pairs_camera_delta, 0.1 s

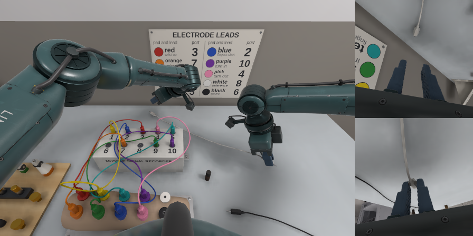R 274 123 477, 43 80 41, 46 -59 67, 13. L -81 -77 638, -56 18 81, -66 49 -57, 28. Base. Head 0 42. Camera 483, 0 -74 -67

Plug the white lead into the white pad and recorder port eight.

R: position x=+0 y=+0 z=+0 grip=-13 | L: position x=+1 y=+27 z=+21 rotation rx=+0.1 ry=+0.1 rz=+0.0
